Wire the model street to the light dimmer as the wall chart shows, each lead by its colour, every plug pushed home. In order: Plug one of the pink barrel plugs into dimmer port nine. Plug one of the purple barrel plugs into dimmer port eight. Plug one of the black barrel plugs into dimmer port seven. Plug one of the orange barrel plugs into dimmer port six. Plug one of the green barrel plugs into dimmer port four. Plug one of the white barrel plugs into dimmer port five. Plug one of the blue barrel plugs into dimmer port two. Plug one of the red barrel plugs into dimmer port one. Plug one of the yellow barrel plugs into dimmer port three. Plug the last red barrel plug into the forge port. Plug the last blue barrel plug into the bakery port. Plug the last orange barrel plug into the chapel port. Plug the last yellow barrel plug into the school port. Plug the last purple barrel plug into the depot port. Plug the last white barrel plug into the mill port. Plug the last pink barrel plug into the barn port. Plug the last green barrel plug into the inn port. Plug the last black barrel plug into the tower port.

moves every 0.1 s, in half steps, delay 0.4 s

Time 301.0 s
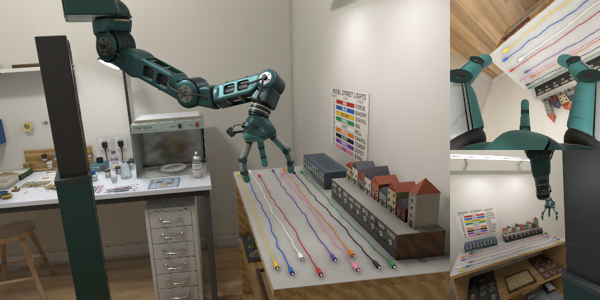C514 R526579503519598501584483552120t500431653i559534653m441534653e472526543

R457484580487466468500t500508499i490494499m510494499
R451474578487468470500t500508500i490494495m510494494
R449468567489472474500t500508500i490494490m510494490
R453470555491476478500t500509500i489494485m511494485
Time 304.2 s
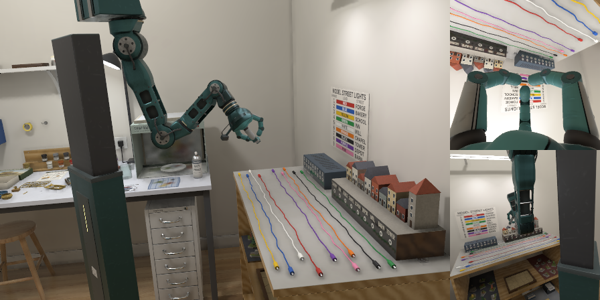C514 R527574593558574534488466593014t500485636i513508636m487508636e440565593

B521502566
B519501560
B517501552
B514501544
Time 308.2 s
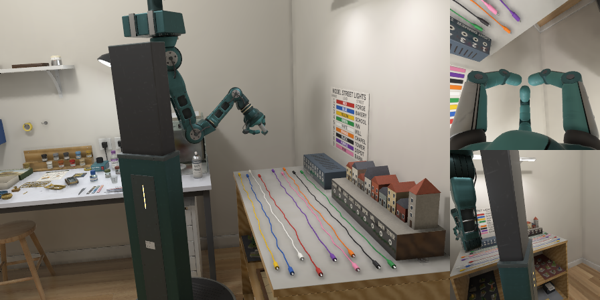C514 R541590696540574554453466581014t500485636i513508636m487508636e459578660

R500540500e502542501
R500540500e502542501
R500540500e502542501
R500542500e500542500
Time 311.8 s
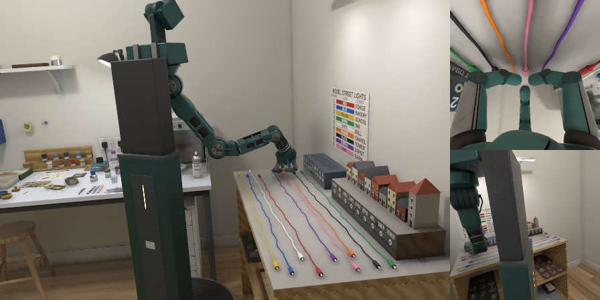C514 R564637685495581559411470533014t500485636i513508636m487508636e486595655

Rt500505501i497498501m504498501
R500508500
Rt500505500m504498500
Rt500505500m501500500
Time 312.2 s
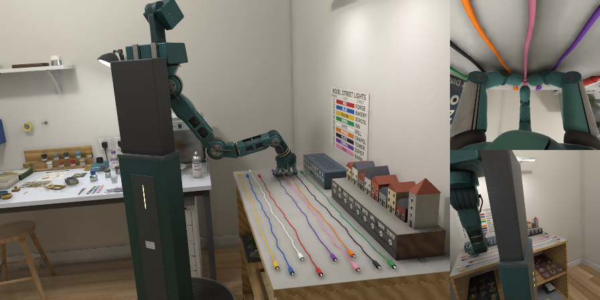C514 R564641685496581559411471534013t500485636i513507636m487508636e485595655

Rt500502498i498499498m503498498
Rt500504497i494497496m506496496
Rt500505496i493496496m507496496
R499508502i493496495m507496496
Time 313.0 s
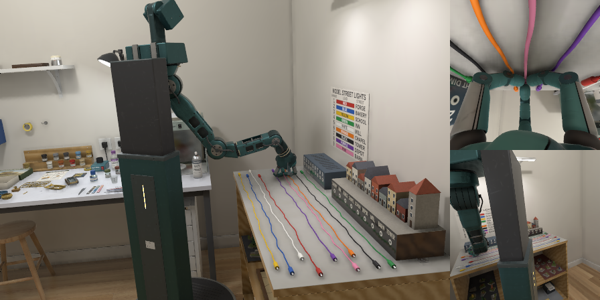C514 R564641685496581559411471534005t500490637i511506636m491505635e485595655

R499484502t500508495i490494493m507496496
R501460496501504498500t500508494i489494492m507496495
R505438484501514498500t500508495i490495493m506497496
R507440468501526498500
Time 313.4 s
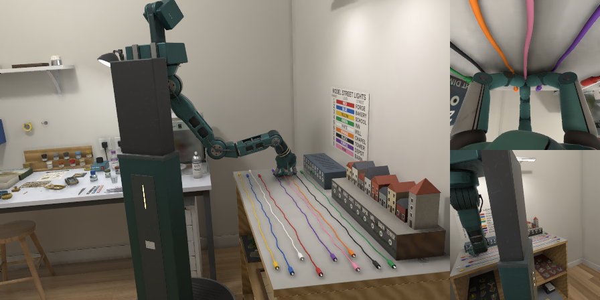C514 R564641685495581558411471534001t500491637i510506636m494503634e485595655

R511460448501540498500t500508494i490494492m507496495
R514480438502550501500t500509493i488493491m508495494
R517488435502554501500t500508494i490494492m506496495
R517490435501554498500t500509493i489494491m508496494
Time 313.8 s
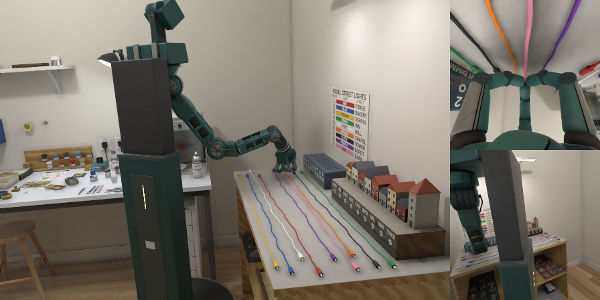C514 R564634684499581559412471538001t500491637i509505637m494503634e485596654

R515492434501552498500t500510493i488493490m509495493
R514496435501552498500t500511492i487492489m510494492
R517496438501554498500
R517498438501554498500
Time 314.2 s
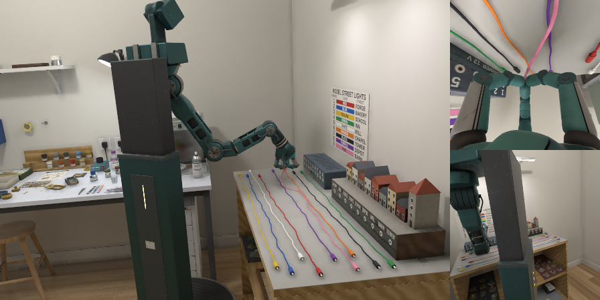C514 R568628671519580557430471565001t500491637i509505637m494503634e482597652

R517502438500552500500
R516504439500552500500
R517504438501554498500
R517506438501554498500
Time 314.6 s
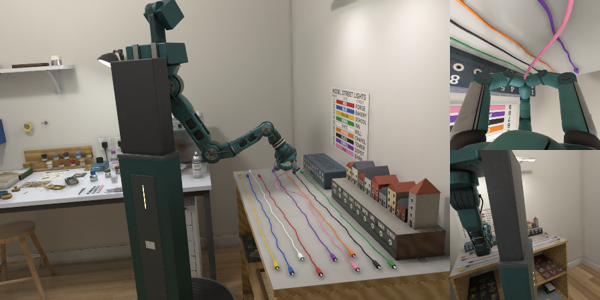C514 R572626658539579547456470585001t500491637i509505637m495503634e480599650

R519508439501552498500
R527512448501546498500
R536518462500534500500t500510493i488493491m508495494
R540522480500520500500t500509494i489494492m507496495
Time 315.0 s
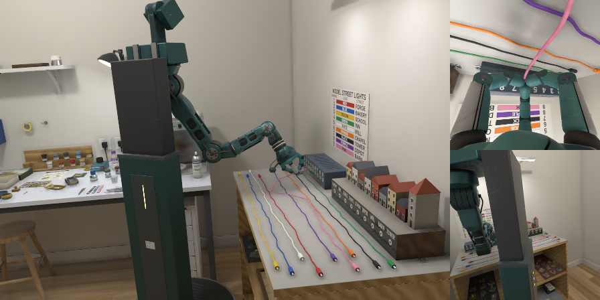C514 R576627642556578526498469595001t500491637i509505637m495503634e481598649

R535522494t500510493i488493491m508495494
R522514501500502500500t500511492i487492489m510494492
R509506502t500512491i486492488
R502500501t500510493i488493490m509495493
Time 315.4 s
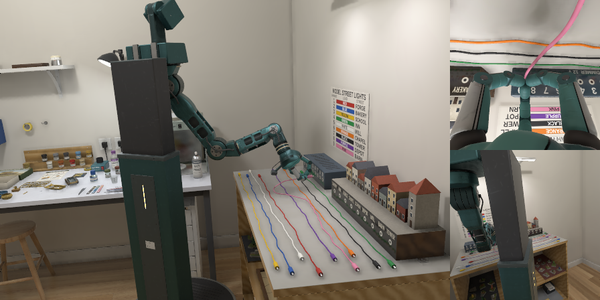C514 R582630630563578507529468590001t500491637i509505637m495503634e487594648

Rt500509494i490494492m507496495
hold
R502500501
R507500500
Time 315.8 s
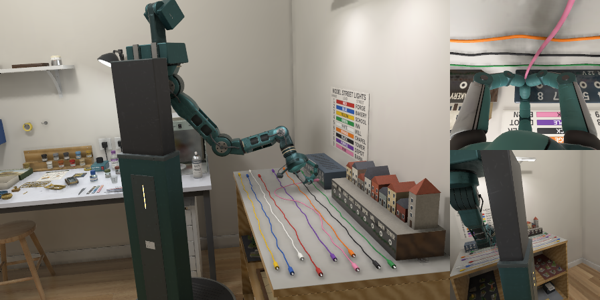C514 R588633630563578505532468589001t500491637i509505637m495503635e492591648

R512500501
R513500502
R514500501
R517496500
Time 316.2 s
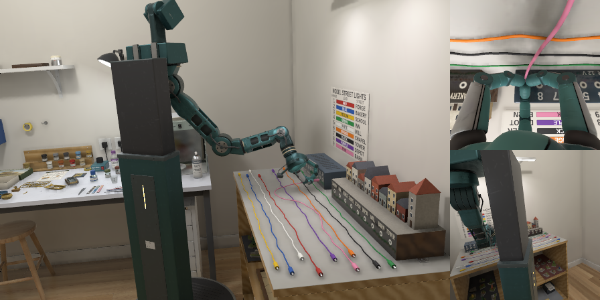C514 R588633630563578505532468589001t500491638i509505637m495503635e492591648

R520494500i489494491m508496494
R526494502t500510492i488493490m509495493
R529496502t500511492i486492489m510494492
R523496502500498497500t500512491i486492488m510494492
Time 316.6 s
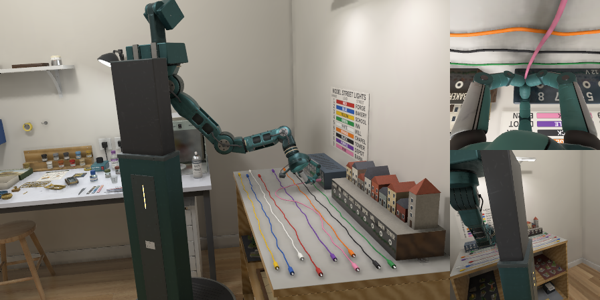C514 R591633630562578505532468589001t500491638i509505637m495503635e495589648

R512498501
R504498501
R497500500
R494502501
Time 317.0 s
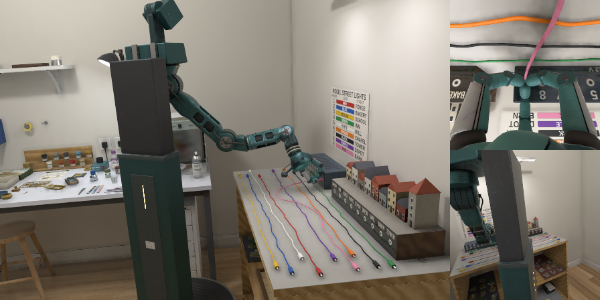C514 R593633630562578505533469589001t500490637i509505637m495503634e498586648

R493502500t500511493i488493490m509495494
Rt500509494i490494492m507496495
Rt500510493i488493490m508495494
Rt500511492i487492489m510494492
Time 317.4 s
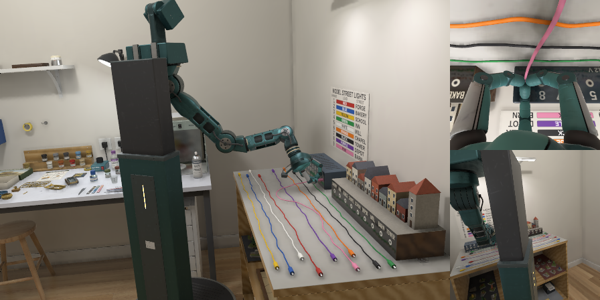C514 R593633630563578505532468589001t500491638i509505638m495503634e496587648

Rt500512491i486492488m511494491
Rt500511492i487493489m509495492
Rt500504495i494496493m503498496
Rt500497498i501501497m495503500
Rt500494499i504503499m492505502
Rt500494499i505503499
Rt500496500i504502501
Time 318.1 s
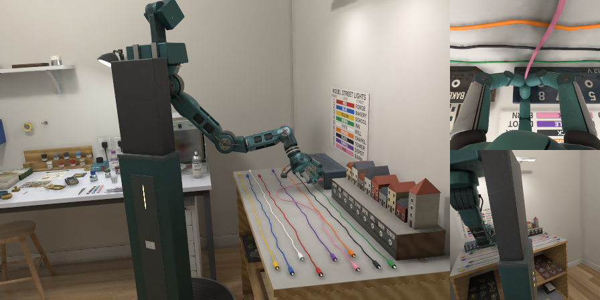C514 R592633630563578505531468589001t500491638i509505638m495503635e496588648

hold
hold
R497490500
R493476500
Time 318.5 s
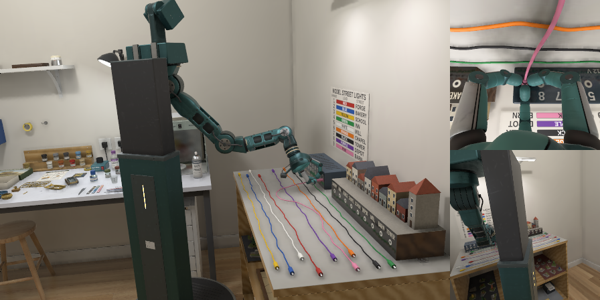C514 R592633630563578505532468589012t500485636i513507636m488507636e495588648

R483468512499492502500
R471466535499476502500
R460474560499460502500
R456488575499448502500
R457498583499444502500
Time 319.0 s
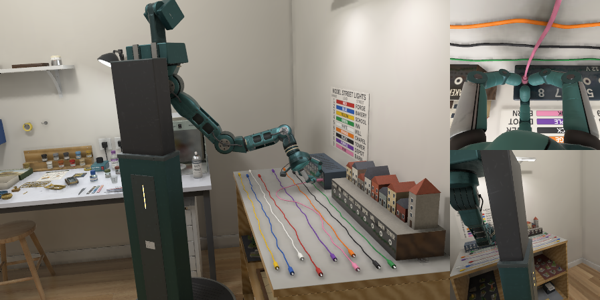C514 R591631630563578505532468589014t500484636i513508636m487508637e495588648

R459502584499442502500
R458502586499442502500
R458500586499442502500
R459500584500442500500
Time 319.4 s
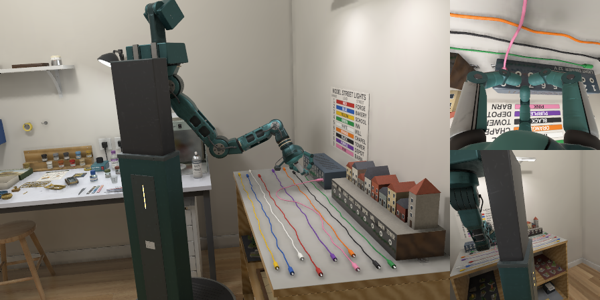C514 R584626639560578518512470595014t500484636i513508636m487508637e487594650

R459502584502442501500
R458502586500442503500
R458502586499442502500
R459502584499442502500
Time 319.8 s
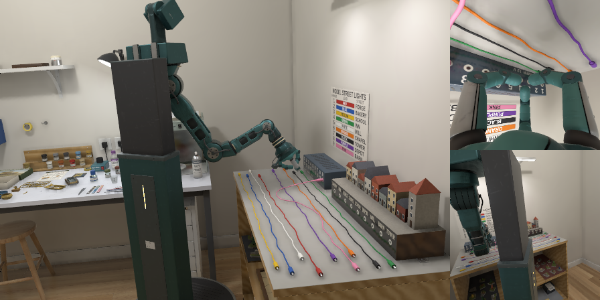C514 R573626661544580542467471590014t500484636i513508636m487508637e481598653

R460502583499444502500
R467502573499452502500
R474502558499462502500
R482502537502476501500
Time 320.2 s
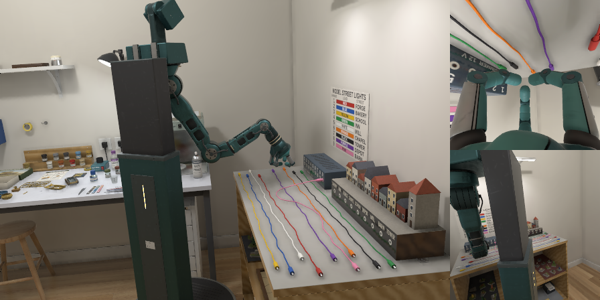C514 R563626680521580556432471567014t500484636i513508636m487508637e478599656

R491500516502490501500
hold
hold
hold
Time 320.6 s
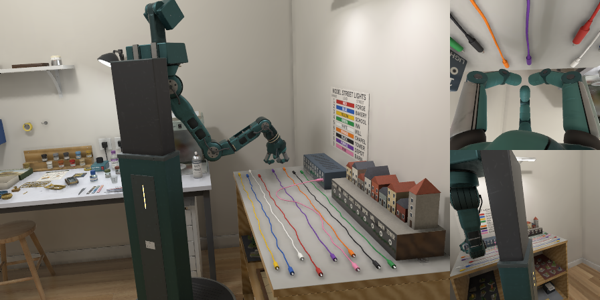C514 R555627696499581558413471539014t500484636i513508636m487508637e479599659

R502512501
R499526504
R498540506
R498550506500498500500
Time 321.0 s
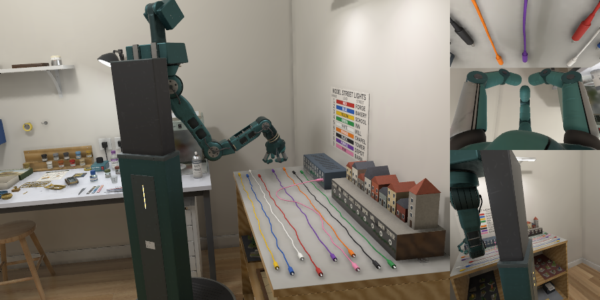C514 R554627698496581559411470535014t500484636i513508636m487508637e480598660

R499548504
R500538503
R500530503
R499524502
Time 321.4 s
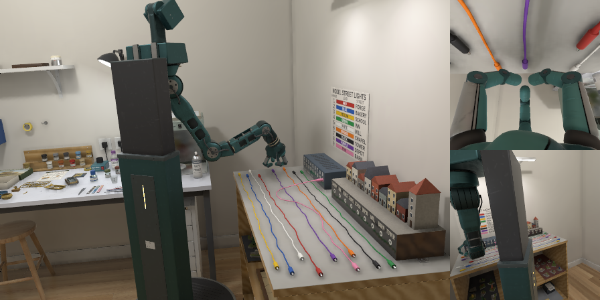C514 R554633699496581559411470535014t500484636i513508636m487508637e478599660

R498514499
hold
R500508500t500505501i497498501m505497500
hold
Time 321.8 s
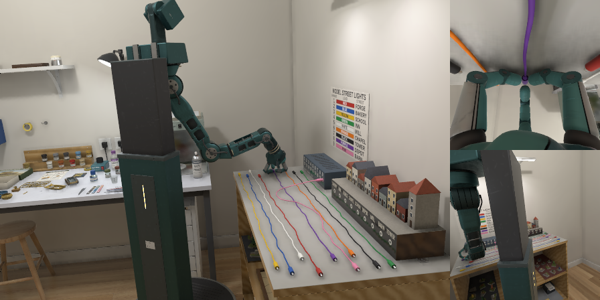C514 R554641699495581559411470534014t500484636i513508636m487508637e477600660

Rt500505500i497498501
R502508501i496498500m500500499
Rt500501499i499500500m501499499
Rt500504497i495497496m506497496
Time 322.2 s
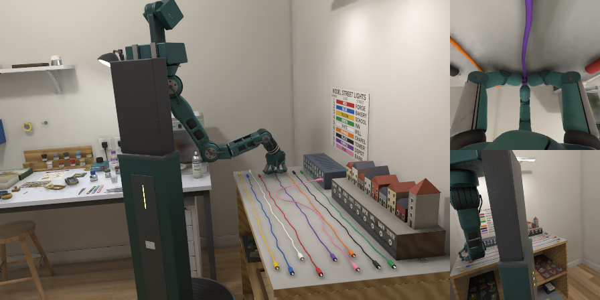C514 R553641699495581558411470535010t500487637i512507636m488507637e477600660

hold
Rt500505497i495497496m506497497
Rt500506496i494496495
Ri493496494
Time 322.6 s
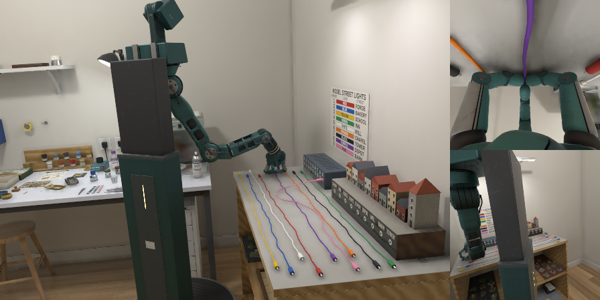C514 R554641699496581559411470535007t500489637i510506637m489506636e477600660

Rt500507495i492495493
R500498500m505497497
R500484500t500507495i491495493m506497497
R504460495501504498500t500508495i490494493m506497496
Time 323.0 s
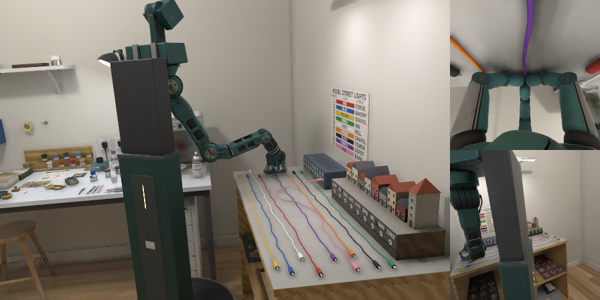C514 R554642699495581558411470535002t500490637i509505636m494504633e477600660

R506436485501512498500t500507495i491495493m505497497
R511438466501526498500i490494493
R519460442501540498500t500508494i490494492m506496496
R525480431501550498500t500509494i489493491m507496495
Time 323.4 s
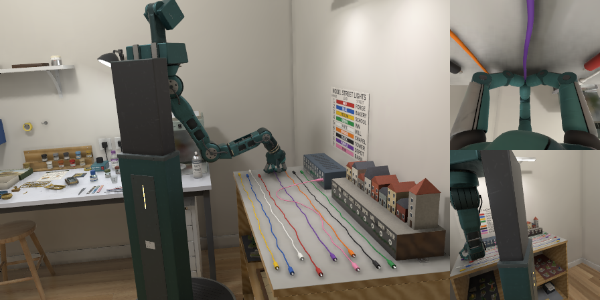C514 R554639699496581558411470535001t500490636i509505636m495503633e477600660

R527488428503554500500t500508495i490494492m506496496
R527492428503554500500t500509494i488493491m507496495
R527494428501552498500t500510493i487493490m509495494
R527494431500552500500t500511492i486492489m509495493
